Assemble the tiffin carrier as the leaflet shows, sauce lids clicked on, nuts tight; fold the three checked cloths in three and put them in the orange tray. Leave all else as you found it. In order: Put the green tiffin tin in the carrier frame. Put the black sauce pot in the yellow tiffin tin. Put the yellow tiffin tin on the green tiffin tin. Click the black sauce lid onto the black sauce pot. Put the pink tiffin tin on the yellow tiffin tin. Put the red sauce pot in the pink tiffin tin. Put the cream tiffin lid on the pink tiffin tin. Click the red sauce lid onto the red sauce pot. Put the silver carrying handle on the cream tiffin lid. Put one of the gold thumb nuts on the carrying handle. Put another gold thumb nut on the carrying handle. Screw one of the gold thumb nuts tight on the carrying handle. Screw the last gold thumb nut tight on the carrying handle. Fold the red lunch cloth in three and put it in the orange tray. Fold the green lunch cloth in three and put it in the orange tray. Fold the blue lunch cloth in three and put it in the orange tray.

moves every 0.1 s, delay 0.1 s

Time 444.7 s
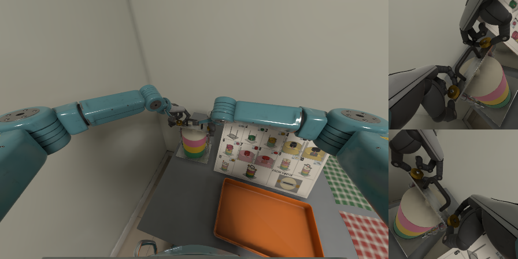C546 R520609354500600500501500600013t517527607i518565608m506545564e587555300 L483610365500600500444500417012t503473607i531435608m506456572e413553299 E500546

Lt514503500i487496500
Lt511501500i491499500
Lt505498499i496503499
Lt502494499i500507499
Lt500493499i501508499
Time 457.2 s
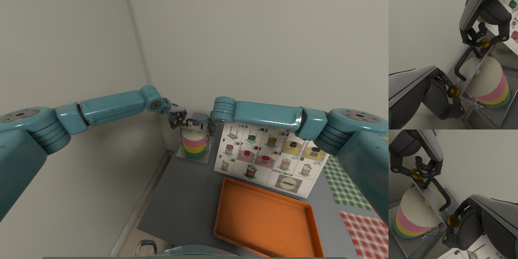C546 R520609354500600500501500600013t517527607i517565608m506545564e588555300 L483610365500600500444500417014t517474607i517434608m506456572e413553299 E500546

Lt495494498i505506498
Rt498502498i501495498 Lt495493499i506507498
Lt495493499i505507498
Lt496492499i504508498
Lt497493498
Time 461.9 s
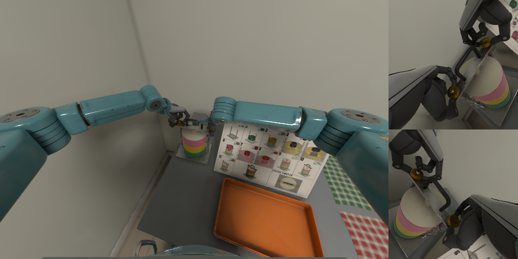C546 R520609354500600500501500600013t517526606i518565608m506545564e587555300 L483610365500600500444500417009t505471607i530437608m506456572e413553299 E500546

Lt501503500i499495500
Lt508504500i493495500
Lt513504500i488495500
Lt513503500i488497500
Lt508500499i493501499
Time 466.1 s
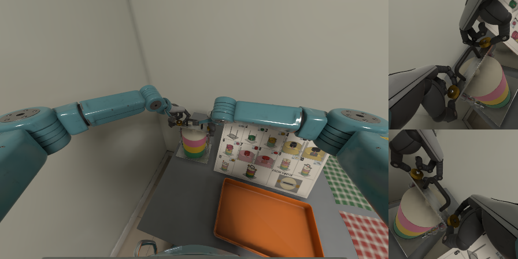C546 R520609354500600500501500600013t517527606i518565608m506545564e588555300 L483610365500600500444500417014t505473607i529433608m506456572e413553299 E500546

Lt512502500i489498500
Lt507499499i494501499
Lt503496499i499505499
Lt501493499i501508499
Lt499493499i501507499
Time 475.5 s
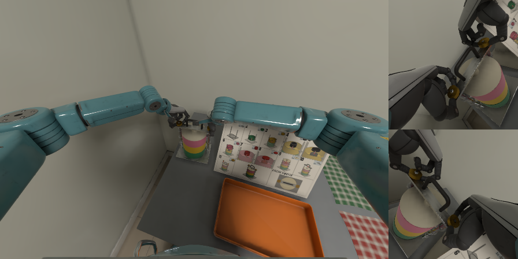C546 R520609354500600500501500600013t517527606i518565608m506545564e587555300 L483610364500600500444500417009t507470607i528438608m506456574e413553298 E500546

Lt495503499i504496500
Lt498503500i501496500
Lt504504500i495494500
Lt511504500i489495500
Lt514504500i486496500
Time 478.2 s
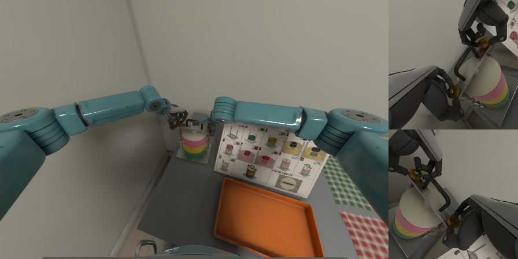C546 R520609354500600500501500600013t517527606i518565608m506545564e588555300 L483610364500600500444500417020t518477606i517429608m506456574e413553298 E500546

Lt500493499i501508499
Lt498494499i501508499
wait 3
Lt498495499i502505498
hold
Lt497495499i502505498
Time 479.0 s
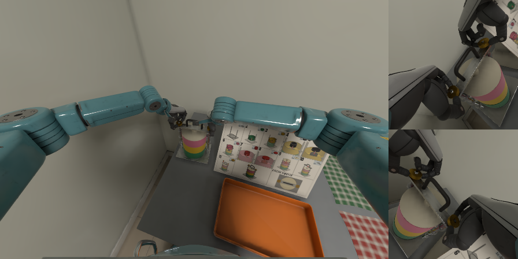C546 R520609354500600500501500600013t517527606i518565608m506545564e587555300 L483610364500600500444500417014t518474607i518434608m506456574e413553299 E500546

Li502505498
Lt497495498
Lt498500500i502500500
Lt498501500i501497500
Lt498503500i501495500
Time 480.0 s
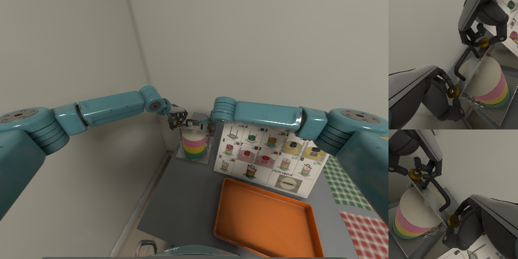C546 R520609354500600500501500600013t517527606i518565608m506545564e587555300 L483610364500600500444500417020t517477607i518429608m506456574e413553298 E500546

Lt502497499i500504499
Lt501494499i501508499
Lt500493499i501508499
Lt499494499i501506499
Lt498495499
hold
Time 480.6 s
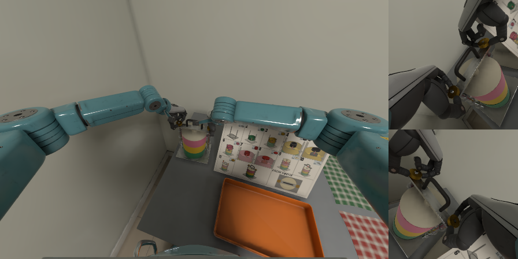C546 R520609354500600500501500600013t517527606i518565608m506545564e588555300 L483609364500600500444500417014t519474607i518434608m506456574e413553298 E500546

hold
Lt498495498
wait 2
Li502505498
Lt498496499
Lt499501500i501498500
Lt498503500i500495500
hold
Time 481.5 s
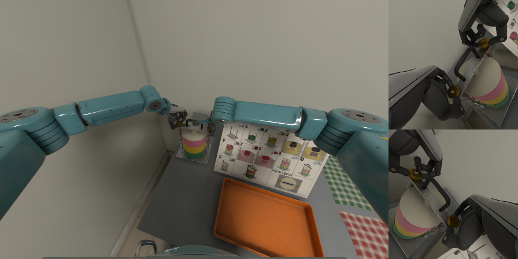C546 R520609354500600500501500600013t517527606i518565608m506545564e588555300 L483609364500600500444500417016t518475607i519432608m506456574e412553299 E500546

Lt500502500i499497500
Lt502501500i498499500
hold
Lt502500500i499501500
Lt501498499i500503499
Lt500495499i500506499
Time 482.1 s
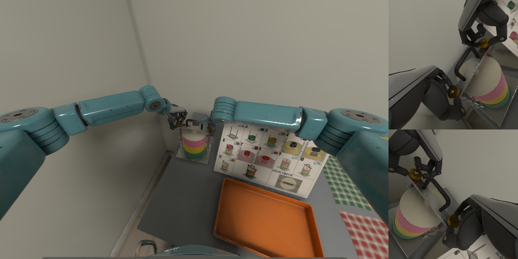C546 R520609354500600500501500600013t517527606i518565608m506545564e588555300 L483610364500600500444500417020t519477607i517429608m506456574e413553298 E500546

Lt500493499i501508499
Lt499494499i501507499
hold
hold
Lt499495499
hold
Lt498495498
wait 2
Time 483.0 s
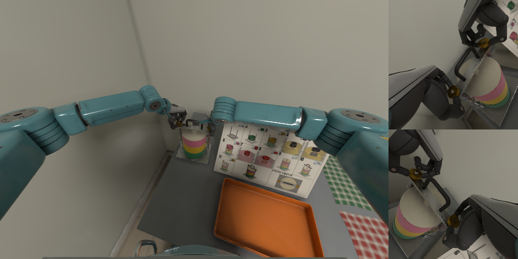C546 R520609354500600500501500600013t517527606i518565608m506545564e588555300 L483609364500600500444500417014t518474607i517434608m506456574e413553299 E500546

hold
Lt499496499i501504499
Lt500499499i501500499
Lt500503500i501496500
Lt499504500i500496500
Lt499503500
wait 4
Lt499501500i499499500m500501500
hold
Lt500497500i500504500
Lt501495500i501506500
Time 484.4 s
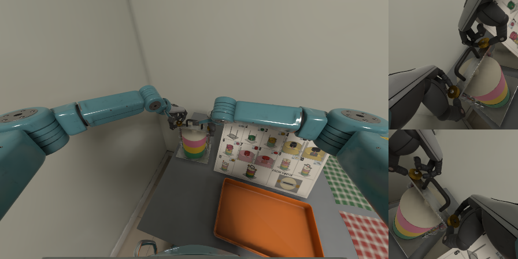C546 R520609354500600500501500600013t517527606i518565608m506545564e588555300 L483610364500600500444500417020t517478607i517429608m506456574e413553298 E500546

hold
Lt500499500i501506500
Lt500496498i501506497m500500499
Lt501489496i502512494m500500497
Lt502483493i503516490
Lt501484494m500500497
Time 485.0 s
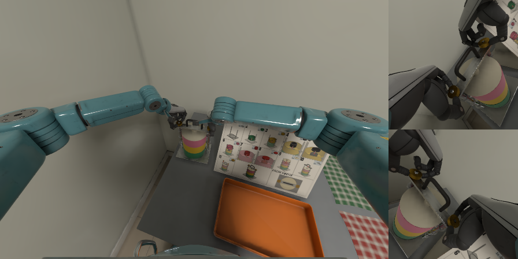C546 R520609354500600500501500600013t517527606i518565608m506545564e588555300 L482610364500600500444500417013t517474606i518435608m506457572e413553298 E500546

Lt502483493i503517491m500500497
Lm500500497
Li503516492m500500497
Lm500500497
hold
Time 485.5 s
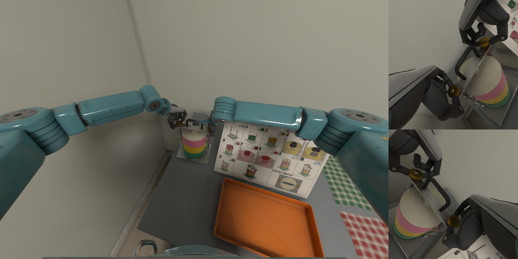C546 R520609354500600500501500600013t517527606i518565608m506545564e588555300 L482610364500600500444500417011t517472606i520435607m506456568e413553298 E500546

L502500499m500500497
L502500499
hold
L502499500m500499498
hold
L501499500
hold
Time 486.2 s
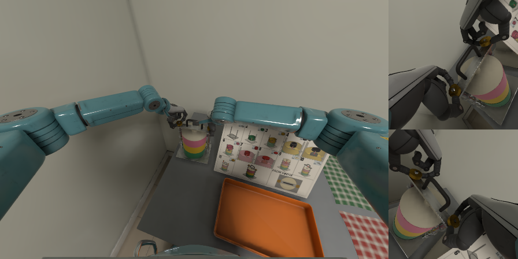C546 R520609354500600500501500600013t517527606i518565608m506545564e588555300 L482610364500600499444500417011t517471606i522435607m506455563e413553298 E500546

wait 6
L501500500
hold
hold
hold
hold
hold
L501499500500501500500
L501499500500503500500
L501500500500504500500
L501500499500504500500
L501500499500504500500
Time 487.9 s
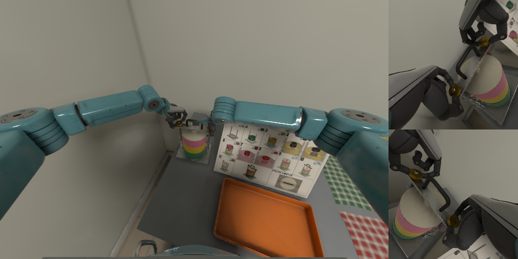C546 R520609354500600500501500600013t517527606i518565608m506545564e588555300 L481610365500600500442500419011t517471606i522435607m506455563e412553298 E500546

L501500499500504500500
L501499499500505500500
L501500499500505500500
L501500499500504500500
L501500499500504500500
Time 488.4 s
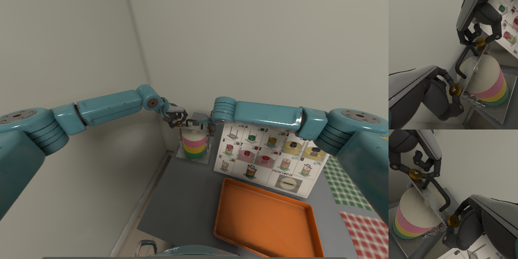C546 R520609354500600500501500600013t517527606i518565608m506545564e588555300 L481610365500600500436500423011t518471606i522435608m506455563e412553298 E500546

L501500499500505500500
L501500498500505500500
L501500498500505500500
L501500498500505500500
L501499498500505500500
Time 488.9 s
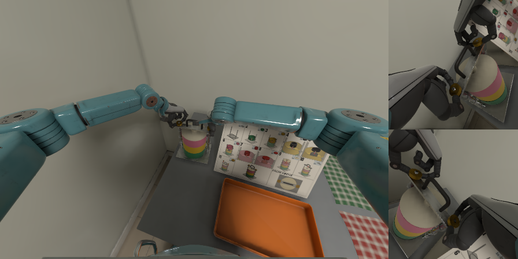C546 R520609354500600500501500600013t517527606i518565608m506545564e588555300 L481610365500600500431500427010t518471606i522435608m506455563e412554298 E500546

L501500498500504500500
L501500498499503500500
L501500498499503500500t499486493i499517491
hold
L501500498500502500500
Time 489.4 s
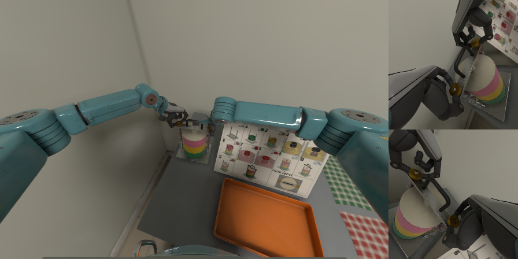C546 R520609354500600500501500600013t517527606i518565608m506545564e588555300 L481610365501600499427500431010t518471606i520435607m506455563e413554298 E500546

L501499499500502500500
hold
L501500499500502501500
hold
L501499499500503500500
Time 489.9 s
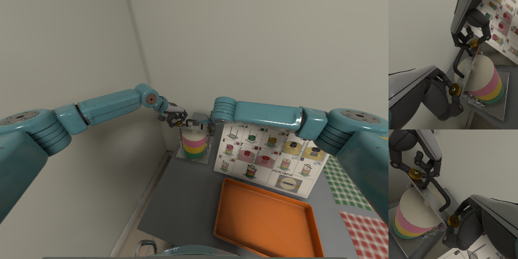C546 R520609354500600500501500600013t517527606i518565608m506545564e588555300 L482610365500600499426500433010t517470606i518436607m506455563e413554298 E500546

L501499498500504500500
L501500498500504500500
L501500498500505500500
L501499498500505500500
L501500498500505500500t499487494
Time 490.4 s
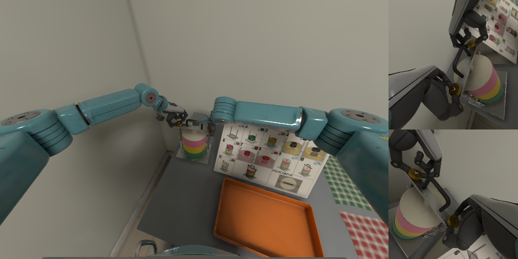C546 R520609354500600500501500600013t517527606i518565608m506545564e588555300 L481610365500600499422500438009t518470606i518436607m506455563e414555298 E500546

L501500499500504500500
L501499499500503500500
hold
L501500499500502500500
L501500499500503500500
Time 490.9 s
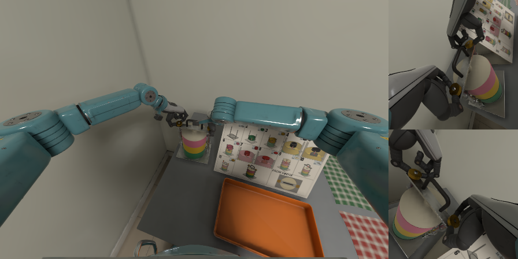C546 R520609354500600500501500600013t517527606i518565608m506545564e588555300 L481610365500600499419500441009t517470606i518436607m506455563e414555299 E500546

hold
L501500499500502500500
L501500499500502500500t498487494
L501500499500502500500
hold
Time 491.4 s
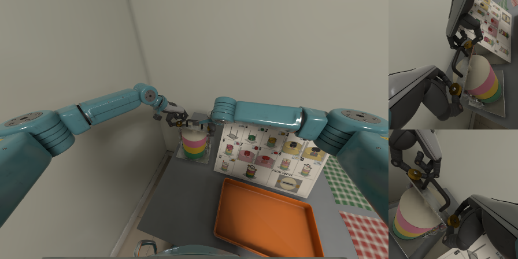C546 R520609354500600500501500600013t517527606i518565608m506545564e588555300 L482610365501600500418500443009t517470606i518436607m506455563e414556299 E500546

hold
Lt499490496i503513493
Lt500497498i501505498
Lt500501500i499500500
L501500499t500501500i500499500
Lt499502500i500499500
Lt499503499i500499499
Lt499506499i499495499m500500502
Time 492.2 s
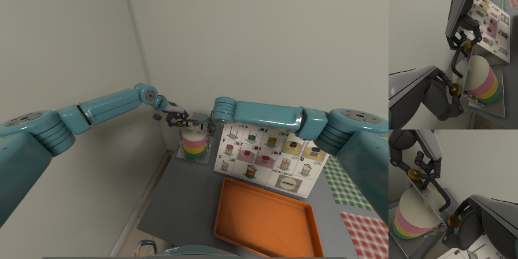C546 R520609354500600500501500600013t517527606i518565608m506545564e588555300 L482610365501600500417500444012t517472606i517434608m506455563e414556299 E500546

Lt499512501i498488499m500501506
Lt499510501i499488500
Lt500507501i499493500m500500506
Lt501502500m500500506
hold
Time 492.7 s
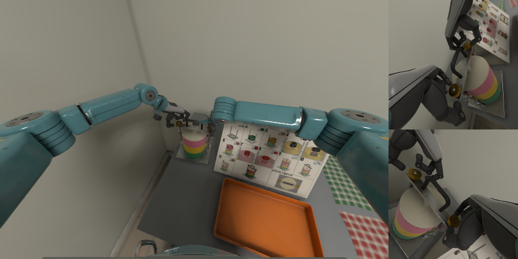C546 R520609354500600500501500600013t517527606i518565608m506545564e588555300 L482610364501600499417500444030t515484607i516422607m506456569e414556299 E500546

Lm500500503
hold
Lm500500501
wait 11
L500500500500494500500
L500500500500487500500
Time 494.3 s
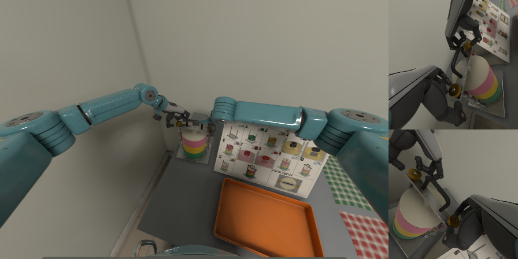C546 R520609354500600500501500600013t517527606i518565608m506545564e588555300 L482610364500600499417500444030t516484607i516421607m506456574e414556299 E500546

L499499500500483500500
L499500500500483500500
L500500500500483500500
L500500500500483500500
L500500500500483500500
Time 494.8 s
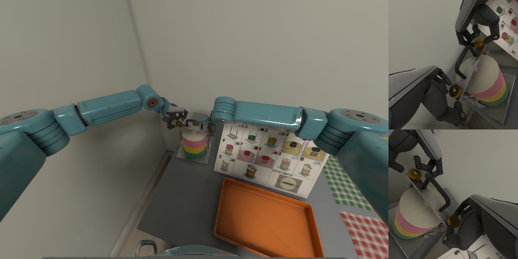C546 R520609354500600500501500600013t517527606i518565608m506545564e588555300 L482610364500600500440500420030t516484607i516421607m506456574e412554298 E500546

L499500500500483500500
L500500499500483500500
L500500499500483500500e504497502
L500500500500483500500
L500500500500485500500
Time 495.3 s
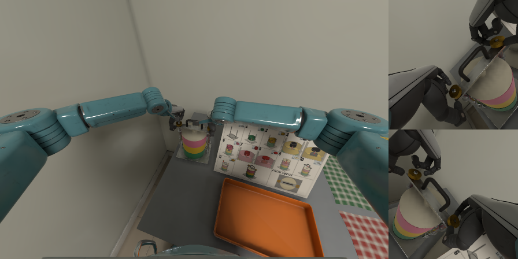C546 R520609354500600500501500600013t517527606i518565608m506545564e588555300 L481610364500600500465500406030t516484607i516421607m506456574e413554299 E500546

L500500500500490500500
hold
hold
hold
Lt500495500i500505501
hold
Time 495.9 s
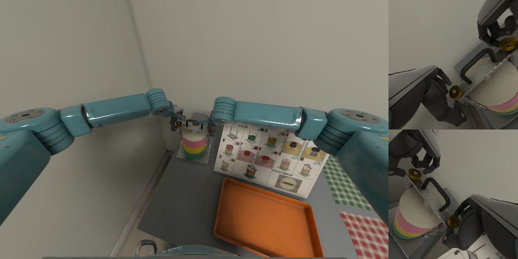C546 R520609354500600500501500600013t517527606i518565608m506545564e588555300 L481610364500600500476500403029t516483607i516422607m506456574e415554299 E500546

Li501505500
Lt501497500i501505500
Li501505500
Lt501498499i501505500
Li500505500
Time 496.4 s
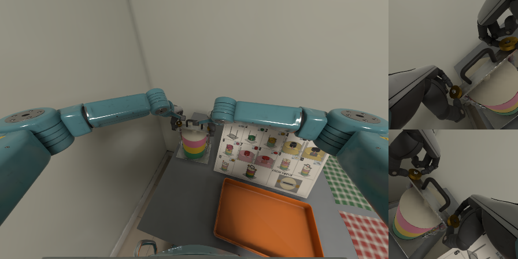C546 R520609354500600500501500600013t517527606i518565608m506545564e588555300 L481610364500600500476500403020t517478607i517430608m506456574e415554299 E500546

Lt499503500i500505500
Li500505500
Li501505500
Lt500501500i501505500
Li500505500
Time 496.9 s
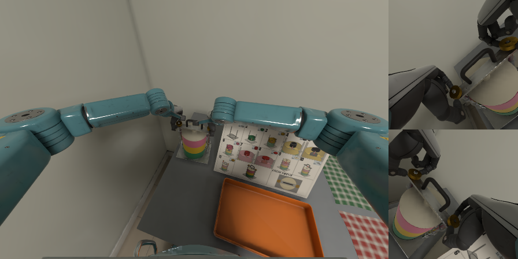C546 R520609354500600500501500600013t517527606i518565608m506545564e588555300 L481610364500600500476500403018t516481607i518438608m506456574e415554299 E500546

Lt500498499i500502498
Lt501492498i501506496m500500497
Lt501486496i502511493
Lt501484495i503514491m500500497
Li503514492m500500497
Lt501485494i503517491m500500497
